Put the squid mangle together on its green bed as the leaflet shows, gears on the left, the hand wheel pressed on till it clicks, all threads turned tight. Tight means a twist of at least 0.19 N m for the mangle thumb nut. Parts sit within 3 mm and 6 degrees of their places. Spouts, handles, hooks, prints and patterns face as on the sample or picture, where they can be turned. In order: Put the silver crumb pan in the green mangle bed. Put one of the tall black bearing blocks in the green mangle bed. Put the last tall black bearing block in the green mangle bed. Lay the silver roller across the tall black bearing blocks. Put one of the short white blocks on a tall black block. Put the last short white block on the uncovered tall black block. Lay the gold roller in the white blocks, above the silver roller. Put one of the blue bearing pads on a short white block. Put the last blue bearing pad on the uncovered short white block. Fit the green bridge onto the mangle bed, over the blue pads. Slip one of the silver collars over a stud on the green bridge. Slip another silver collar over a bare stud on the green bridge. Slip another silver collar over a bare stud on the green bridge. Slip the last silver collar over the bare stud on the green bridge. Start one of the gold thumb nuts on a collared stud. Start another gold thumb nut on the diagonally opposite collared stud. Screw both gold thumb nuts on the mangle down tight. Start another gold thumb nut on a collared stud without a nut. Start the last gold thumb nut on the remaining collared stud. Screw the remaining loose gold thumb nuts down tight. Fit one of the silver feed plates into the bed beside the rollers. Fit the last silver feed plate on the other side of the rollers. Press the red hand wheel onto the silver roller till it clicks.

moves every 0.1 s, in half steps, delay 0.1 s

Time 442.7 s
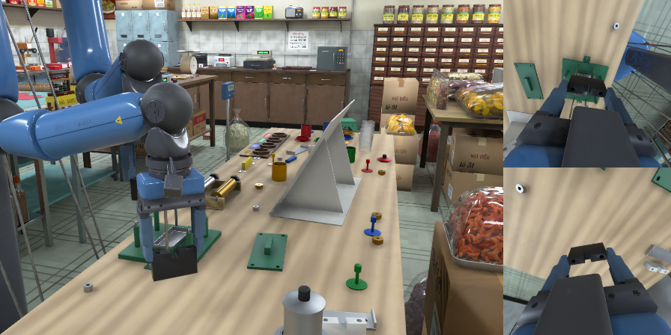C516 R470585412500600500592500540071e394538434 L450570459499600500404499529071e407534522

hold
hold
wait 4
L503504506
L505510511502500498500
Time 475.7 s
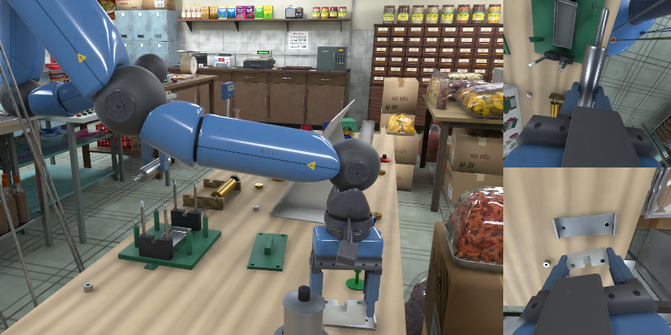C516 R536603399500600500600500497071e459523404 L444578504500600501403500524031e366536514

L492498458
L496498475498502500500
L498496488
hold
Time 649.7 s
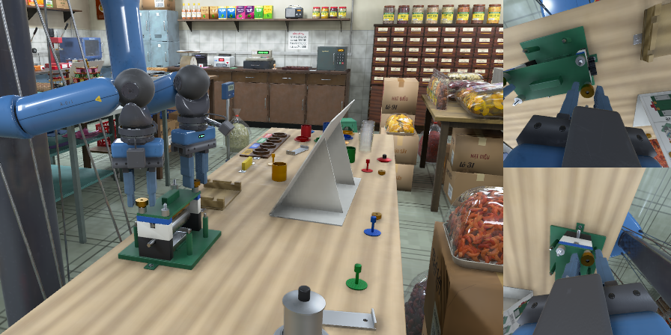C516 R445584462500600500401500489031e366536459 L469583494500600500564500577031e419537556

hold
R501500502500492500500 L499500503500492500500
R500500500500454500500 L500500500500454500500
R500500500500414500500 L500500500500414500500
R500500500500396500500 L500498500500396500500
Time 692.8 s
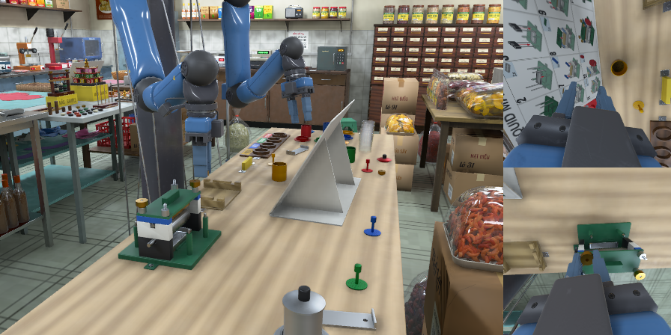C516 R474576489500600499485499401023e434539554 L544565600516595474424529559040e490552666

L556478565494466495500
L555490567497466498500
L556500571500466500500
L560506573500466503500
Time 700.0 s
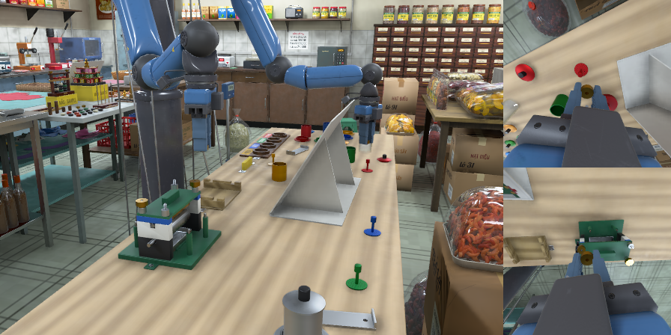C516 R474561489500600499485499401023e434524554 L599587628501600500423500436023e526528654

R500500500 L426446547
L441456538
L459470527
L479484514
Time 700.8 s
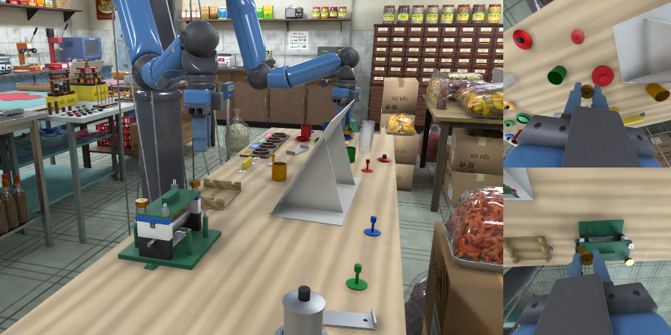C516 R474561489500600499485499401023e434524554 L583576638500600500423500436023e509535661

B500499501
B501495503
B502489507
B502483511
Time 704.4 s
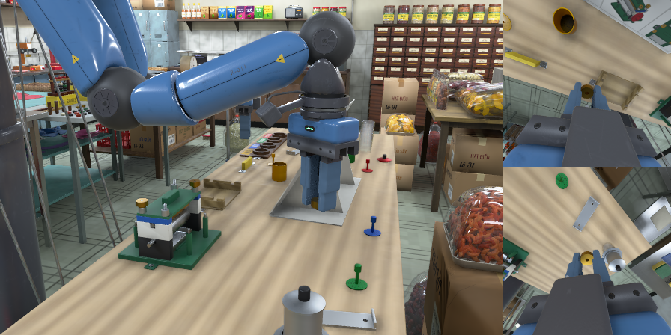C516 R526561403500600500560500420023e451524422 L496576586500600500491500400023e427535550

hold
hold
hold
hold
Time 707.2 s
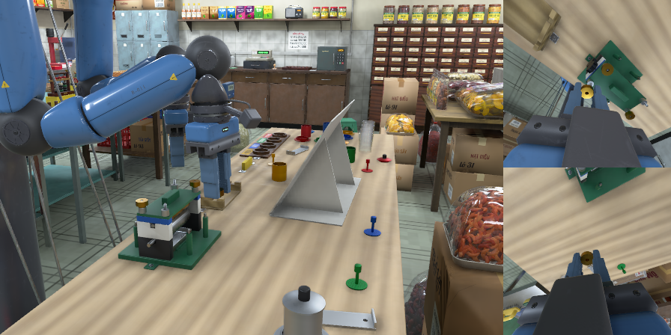C516 R484569438505600499548498588023e408538433 L457573500501600500524500403023e397537549

R430512555501466506500 L495500489
R432512553499466506500 L498498496500498500500
R436512550499468504500
R441512548500470504500
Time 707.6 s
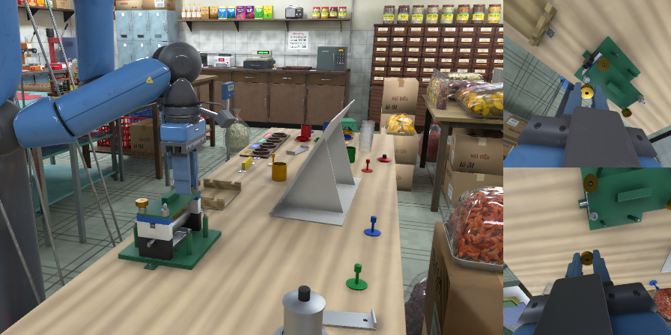C516 R469572450502600499524501597023e396537430 L456573498500600500525500403023e398537548

R451510540502476502500
R462508531502482502500
R474504519500488502500
R485502512500492500500
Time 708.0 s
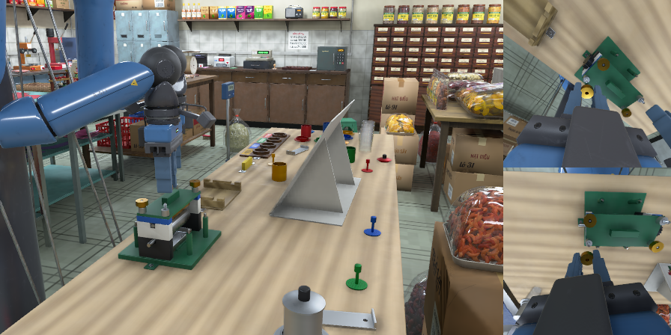C516 R459574458500600499507501600023e389536426 L456573498500600500525500403023e398537548

hold
hold
L500500500
hold
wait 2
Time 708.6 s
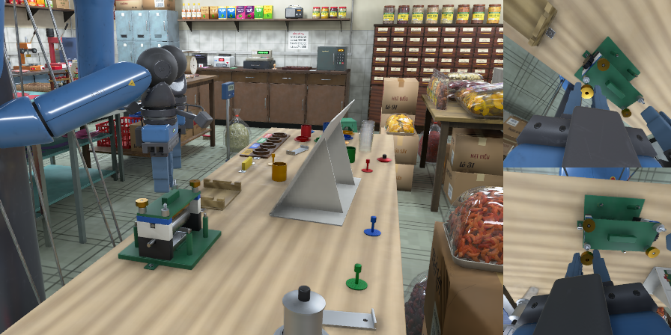C516 R458574458501600499504500600023e388536424 L456573498500600500525500403023e398537548

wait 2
R500510502 L500512502
R500522502 L498524502
R498528500500500502500 L498530502
R500530500 L498530502
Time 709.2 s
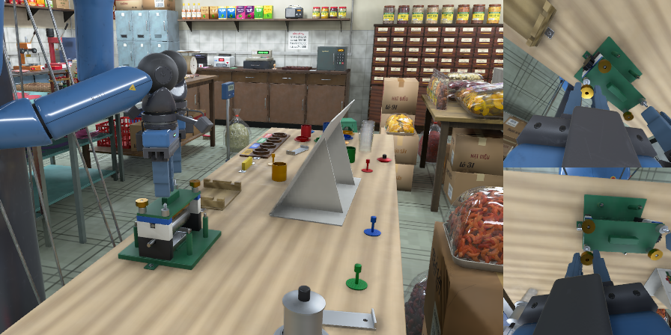C516 R458577459500600499504501600023e388536424 L456577498500600500525500403023e398537549

R500522500 L500524500
R500514500 L500516500
hold
R498504502 L500502500
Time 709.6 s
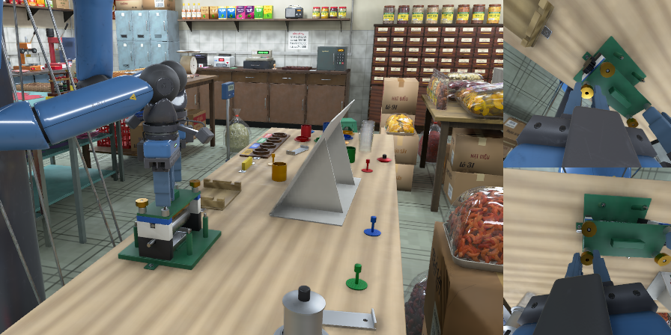C516 R458581459500600499504501600023e387536424 L456581498500600500525500403023e397536550

hold
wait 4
L498498502
hold
hold
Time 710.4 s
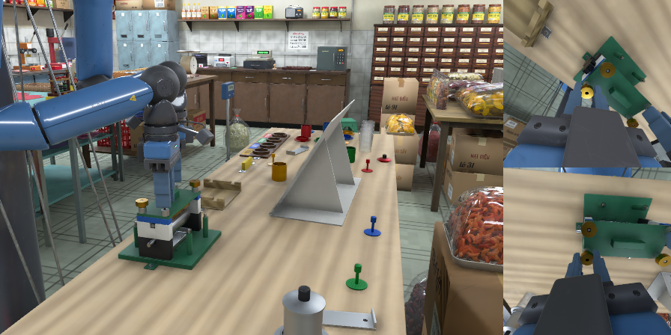C516 R458582459500600499504501600023e387536424 L456582498500600500525500403023e396536550

hold
R498504502 L500506502
R498510502502506500500 L500510502500508500500
R498508502502542500500 L500508502500544500500
R498506502502582500500 L500504502500582500500
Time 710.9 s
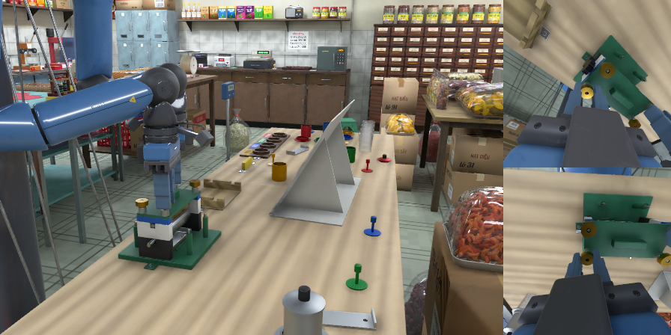C516 R458583458500600499510500599023e387536424 L456583498500600500518500402023e396536550

R498506502502600502500 L500504502500600500500
R498506502502604502500 L500504502500604500500
R498506502500604500500 L500504502500604500500
R498506502500604500500 L500504502500604500500
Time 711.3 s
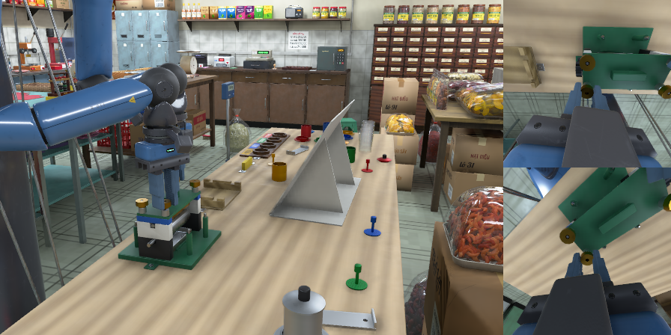C516 R458583458500600500574500567023e387536424 L456583498500600500448500415023e396536550

R498506502502604500500 L500504502500604500500
R499506504502604500500 L500504502500604500500
R499506504502604500500 L500504502500604500500
R499506504502604500500 L500504500500604500500
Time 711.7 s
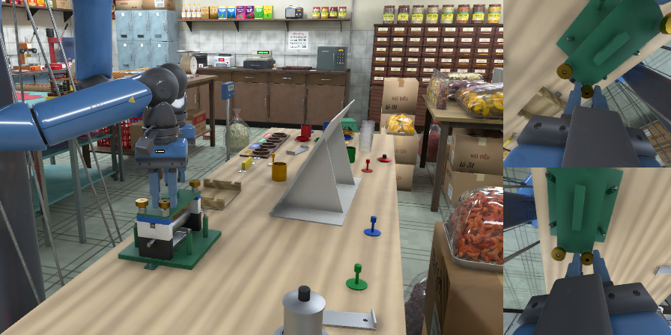C516 R458583458500600499600500496023e387536424 L456583498500600500403500476023e396536550

R499506504502604500500 L500504500500604500500
R500506504502604500500 L498504502500604500500
R500506504502604500500 L498504502500604500500
R500506504502604500500 L498504502500606500500
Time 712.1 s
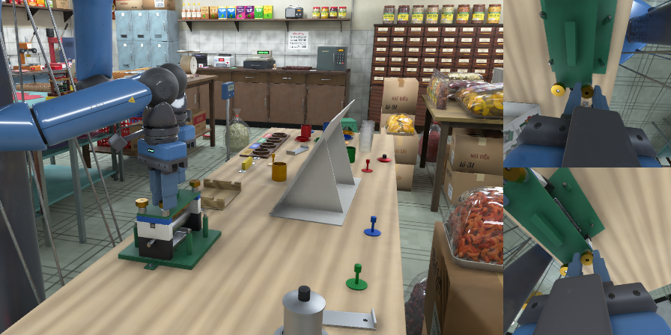C516 R458583458500600499575500434023e387536424 L456583498500600500409500542023e396536550

R500506504502604500500 L498504502500606500500
R500506502502604500500 L498504502500604500500
R500506502500604500500 L498504502500604500500
R500506502500606500500 L498504502500604500500
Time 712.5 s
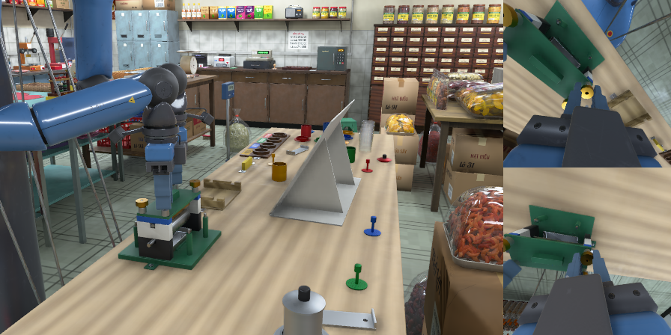C516 R458583459500600500498500400023e387536424 L456583498500600500474500597023e396536550

R500506502502606500500 L498504502500604500500
R500506502500596500500 L498504502500598500500
R500506502500560500500 L498504502500562500500
hold
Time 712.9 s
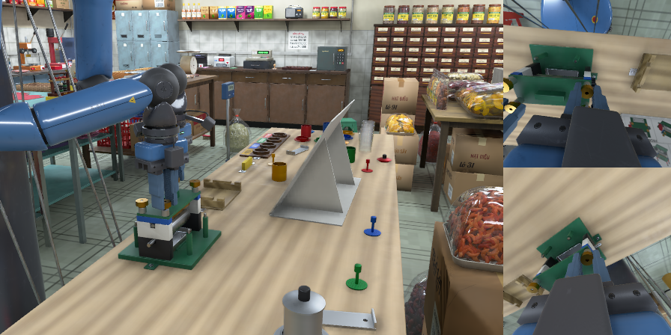C516 R458583459500600500433500426023e387536424 L456583498500600500544500590023e396536550

hold
R500506502500502500500
hold
hold
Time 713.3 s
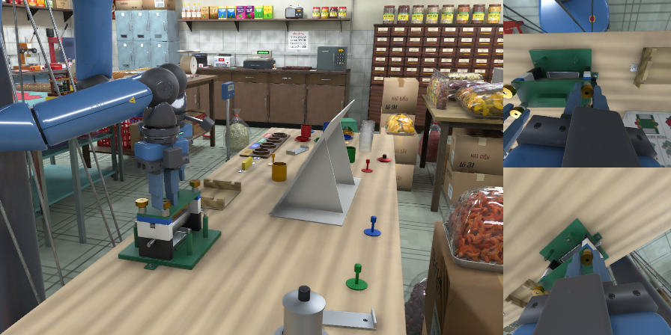C516 R458583459500600500429500429023e387536424 L456583498500600500547500588023e396536550

R500504502500500500510 L500502502500502500510
R500502502500500500508 L500500502500502500508
hold
R500502502500492500500 L500500502500492500500
R500500500500454500500 L500500502500454500500
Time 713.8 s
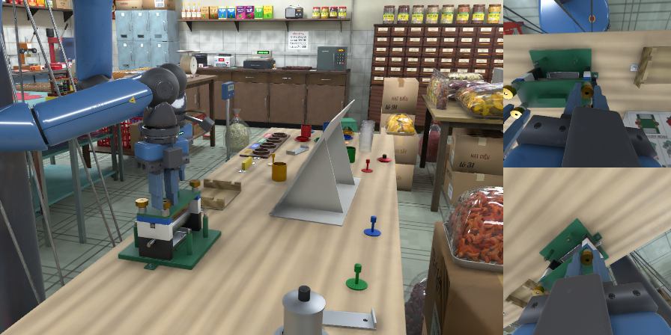C516 R458583459500600500429500429024e387536424 L456583498500600500548500588023e396536550

R500498500500414500500 L500500502500414500500
R500500500502398500500 L500500500500396500500
R500500500502394500500 L500500498500394500500
R500500498500392500500 L500500498500394500500
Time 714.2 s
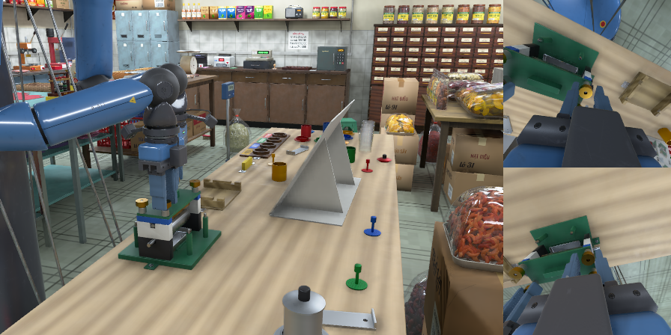C516 R458583459500600500466500406031e387536424 L456583499500600500506500600031e396536550

R500500500500392500500 L500500500500392500500
R500500500500392500500 L500500500500392500500
R500500500500392500500 L500500500500392500500
R500500500500392500500 L500500500500392500500
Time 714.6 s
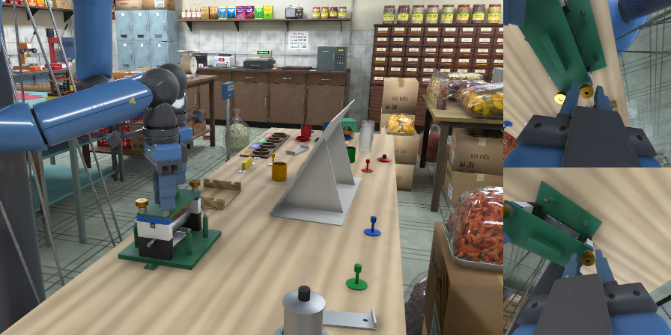C516 R458583459500600500553501415031e387536424 L456583498500600500425500566031e396536550

R500500500500392498500 L500500500500392500500
R500500500500392498500 L500500500500392500500
R500500500500392500500 L500500500500392500500
R500500500500392500500 L500500500500392500500
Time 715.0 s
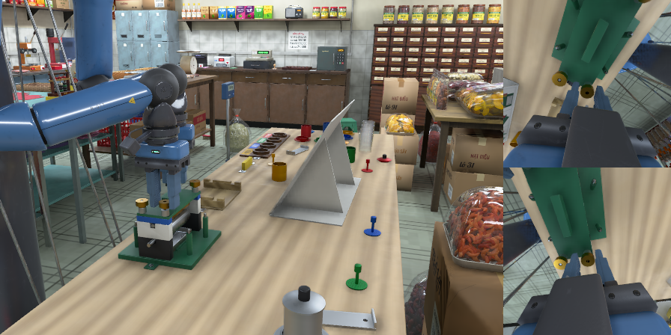C516 R458583459500600500598500481031e387536424 L456583498500600500400500490031e396536550

R500500500500394500500 L500500500500392500500
R500500500500394500500 L500498500500392500500
R500498500500392500500 L500498500498394500500
R500498500500392500500 L500500500498394500500
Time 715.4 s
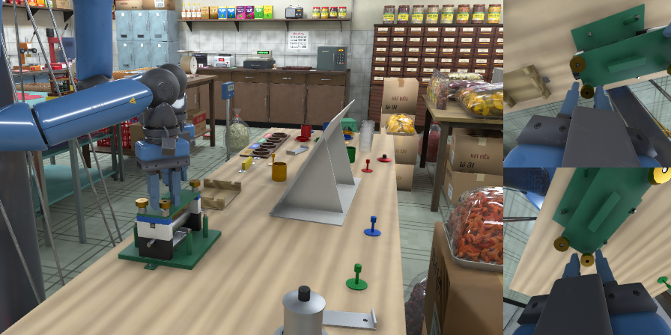C516 R458583459500600500582500558031e387536424 L456583498500600500439500421031e396536550

R500500500500400500500 L498500500500400502500
R500500500500438500500 L498500500500436500500
R500500500500478500500 L500500500
hold
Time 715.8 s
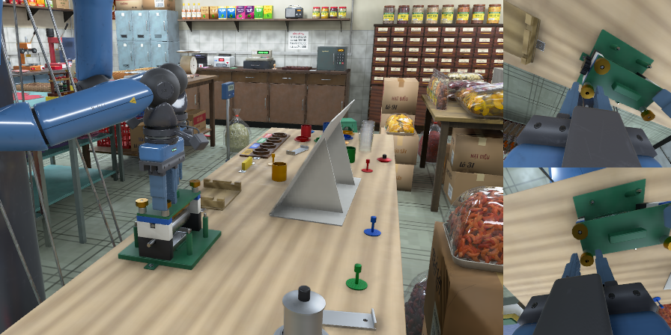C516 R458583459499600500528500596031e387536424 L456583498500600500501500400031e396536550

hold
R500500500500500500469 L500500500500500502469
hold
L500500500500500500500
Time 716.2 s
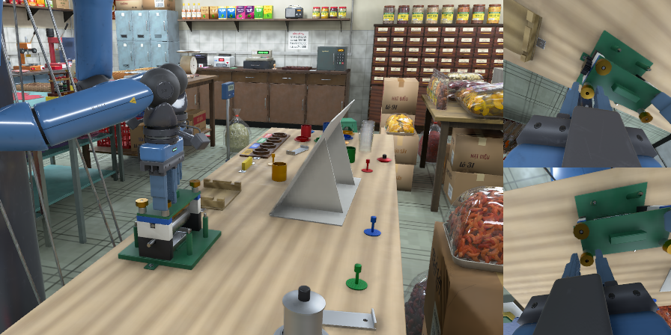C516 R458583459499600500526500597031e387536424 L456583499500600500503500400031e396536550

hold
hold
hold
R500500502500508498500 L500500502500508500500
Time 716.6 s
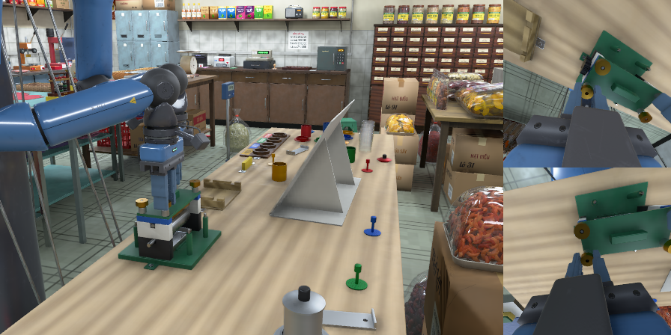C516 R458583459499600500526501597023e387536424 L456583498500600500503500400023e396536550

R500500502500546498500 L500500502500546500500
R500500502502586500500 L500500502500586500500
R500500502500604500500 L500500502500604500500
R500500502500606500500 L500500502500606498500
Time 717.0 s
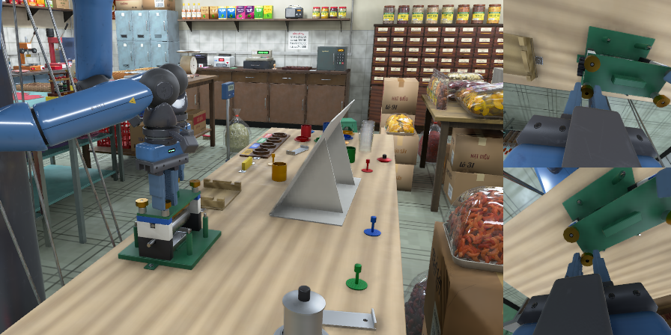C516 R458583459500600500565500576023e387536424 L456583498500600500460499408023e396536550

R500500502500606500500 L500500502500606498500
R500498502500608500500 L500500502500608500500
R500498502500608500500 L500500502500608500500
R500498502500608500500 L500500502500608498500
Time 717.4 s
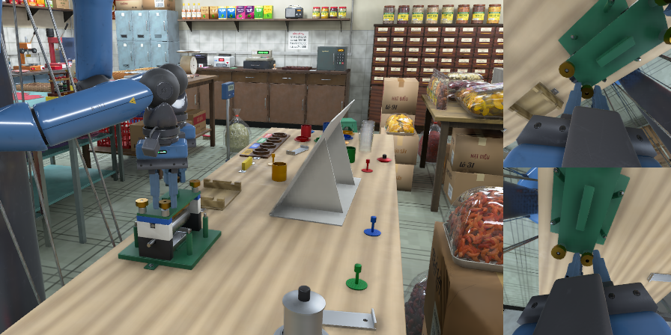C516 R458583459500600500599500516023e387536424 L456583498500600500410499456023e396536550

R500498502500608500500 L500500502500608500500
R500498502500608500500 L500500502500608500500
R500498502500608500500 L500500502500608498500
R500498502500608500500 L500500502500608500500
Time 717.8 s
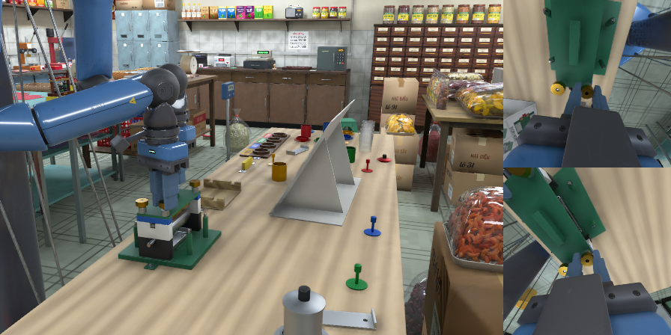C516 R458583459500600500573500432023e387536424 L456583498500600500411500545023e396536550

R498498502500608500500 L500500502500608500500
R498498502500608500500 L500500502500608498500
R498498502500608500500 L500500502500608500500
R498498502500608500500 L500500500498608500500
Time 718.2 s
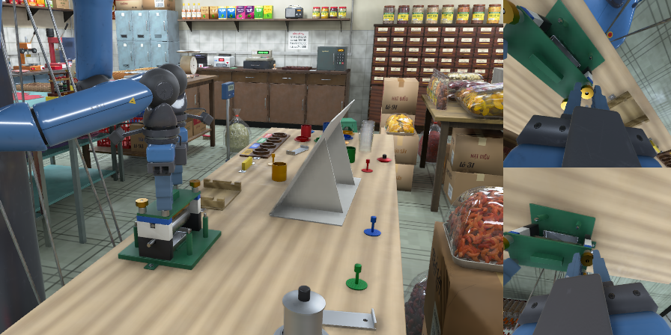C516 R458583459500600500500500400023e387536424 L456583498500600500471500596023e396536550

R498498502500608500500 L502500500498608500500
R498498502500600500500 L502500500498600500500
R498498502500562500500 L502500500498562498500
R498498502500522500500 L502500500498522498500
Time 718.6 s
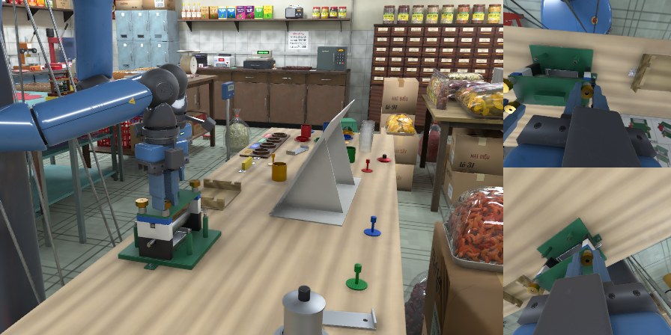C516 R458583458500600500436500423023e387536424 L456583498499600500539500592023e396536550

hold
hold
R498498502500500500510 L500500500500500500510
R498498502500500500508 L500500500500500500508
hold
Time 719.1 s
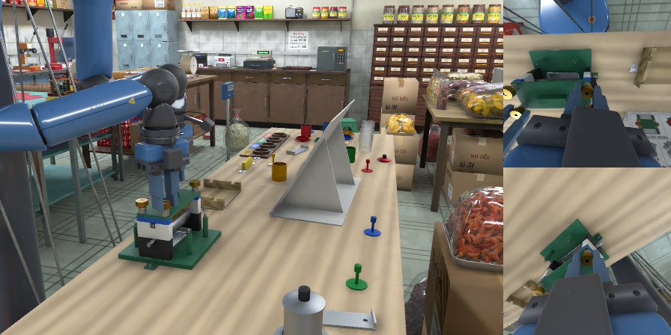C516 R458583458500600500429500430023e387536424 L456583498500600501548500588023e396536550

hold
hold
hold
R500500500
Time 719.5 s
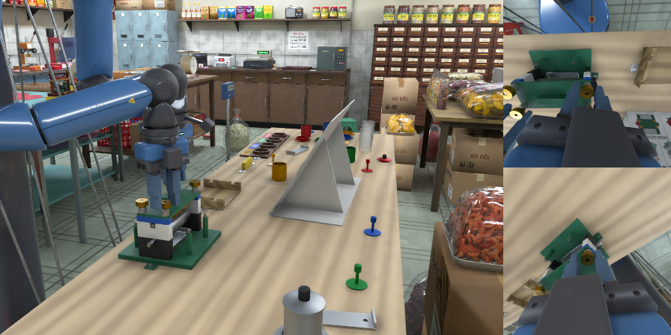C516 R458583459500600500429500430031e387535424 L456583498500600500548500588031e396536550

hold
R500500500500474500500 L502500500500476500500
R500500500500432500500 L500500500500432500500
R500500500500402500500 L500498500500402500500
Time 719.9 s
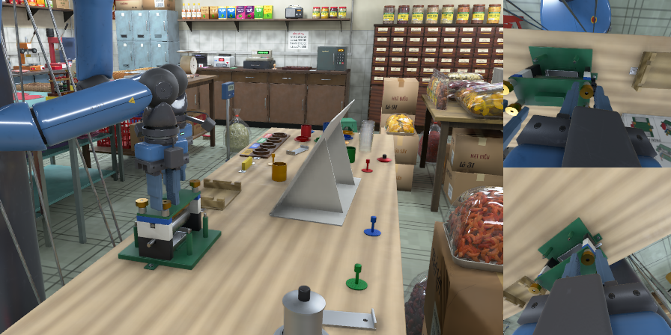C516 R458583459500600500434500425031e387536424 L456583498500600500542500591031e396536550

R500500500500394500500 L500498500500394500500
R500500500500394500500 L500500500500392500500
R500498500500392500500 L500500500500392500500
R500498500500392500500 L500500500500394500500
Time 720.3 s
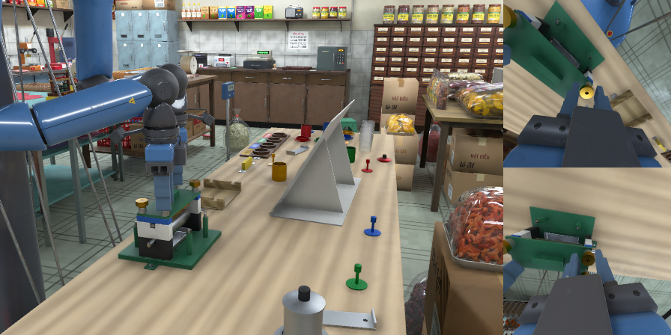C516 R458583459500600500515500401031e387536424 L456583498500600500457500590031e396536550

R500500500500392500500 L500500500500392500500
R500500500498392500500 L500500500500392500500
R500500500500392500500 L500500500500392500500
R500500500500392500500 L500500500500392500500
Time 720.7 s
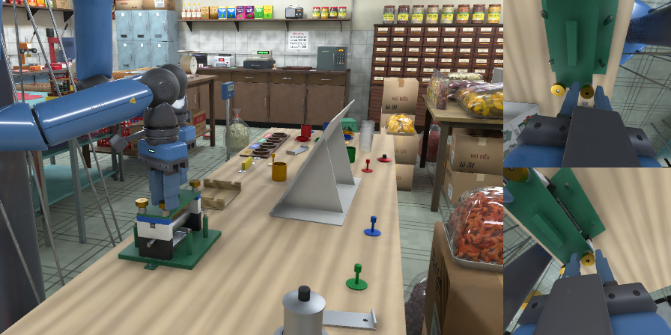C516 R458583459500600500576500435031e387536424 L456583498500600500408500540031e396536550

R500500500500392500500 L500498500500392500500
R500500500500392500500 L498498500500392500500
R500498500500392500500 L498500500500392502500
R500498500500392500500 L500500500500392502500
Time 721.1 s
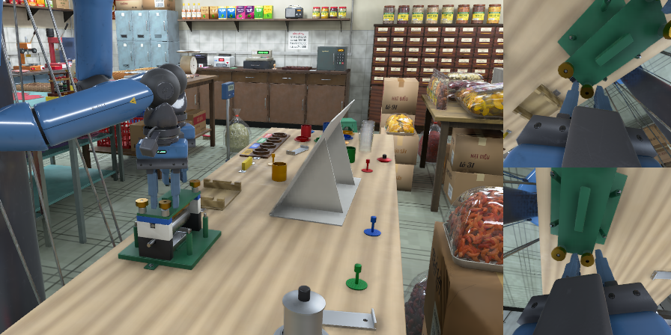C516 R458583459499600500598501521031e387536424 L456583498500600500412500452031e396536550

R500500500500394500500 L502500500500392500500
R500500500500394500500 L500500500500392500500
R500500500502392500500 L498500500500394500500
R500500500502416500500 L500498500500418500500
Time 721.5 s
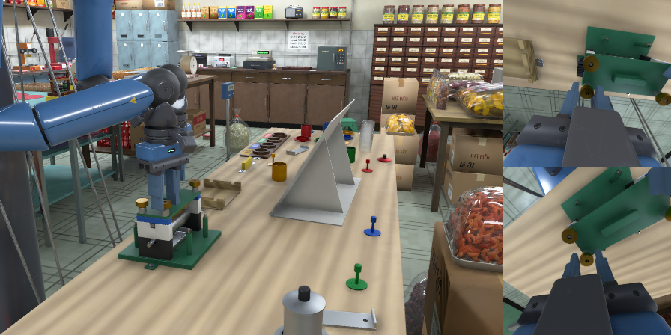C516 R458583459499600500561501580031e387536424 L456583498500600500466500406031e396536550

R498500500500460498500 L500498500500460500500
hold
hold
L500500500
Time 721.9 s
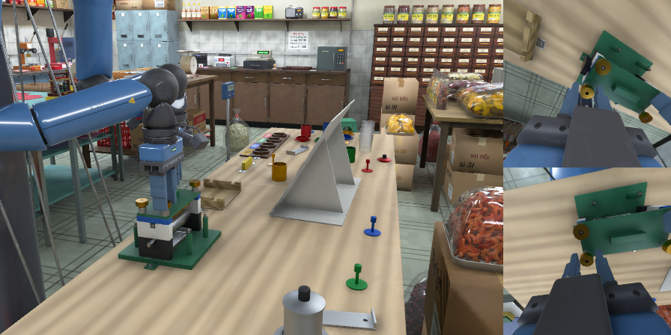C516 R458583459500600500526500596031e387536424 L456583498500600500503500400031e396536550

R500498500500500500469 L500500500500500500469
hold
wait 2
R500500500
L500500500
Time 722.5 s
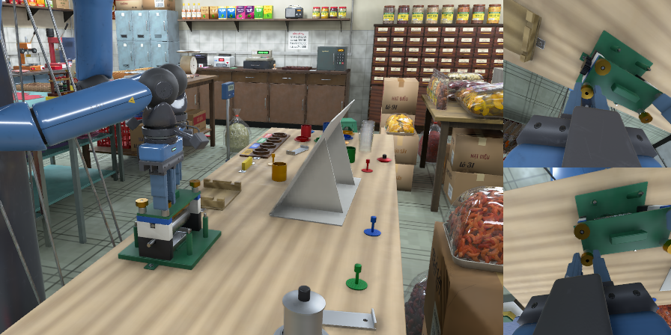C516 R458583459500600500526500596024e387536424 L456583498500600500503500400023e396536550

R500500502500524500500 L500500500500524500500
R500500502500568500500 L500500500500568500500
R500500502502598500500 L500500500500598500500
R500500502502608500500 L500500500500606500500
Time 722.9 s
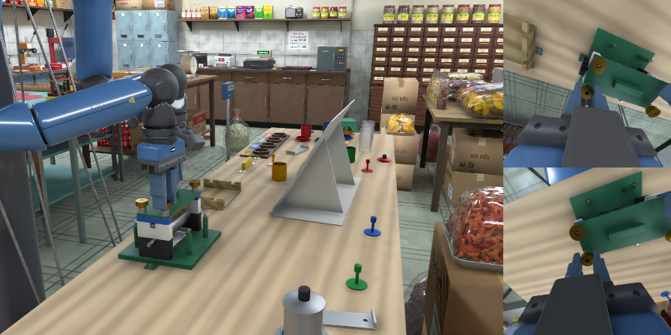C516 R458583459500600500539500592023e387536424 L456583498500600500488500401023e396536550

R500500500500608500500 L500500500500608500500
R500500500500608500500 L500500500500608500500
R500500500500608500500 L500500500500608500500
R500500500500608500500 L500500500500608500500
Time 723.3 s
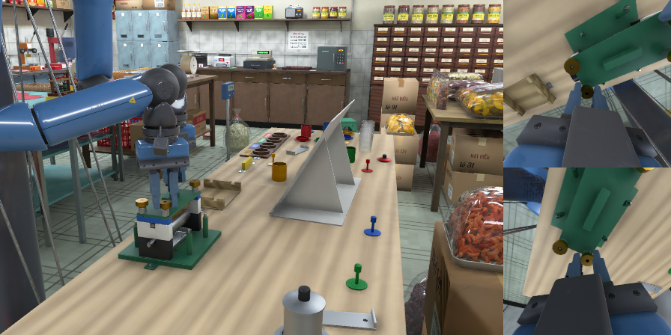C516 R458583459500600500597500526023e387536424 L456583498500600500415500447023e396536550

R500500500500608500500 L500500500500608500500
R500500500500608500500 L500500500500608500500
R500500500500608500500 L500500500500608500500
R498500500500608500500 L500500500500608500500
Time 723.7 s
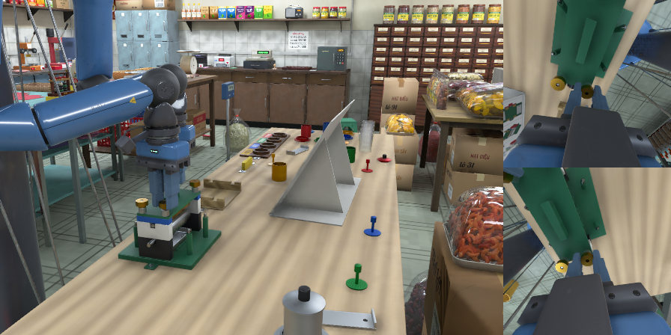C516 R458583459500600500585500447023e387536424 L456583498500600500403500526023e396536550

R498500500500608500500 L500500500500608500500
R498500500500608500500 L500500500500608500500
R498500500500608500500 L500500500500608500500
R498500500500606500500 L500500500500606500500
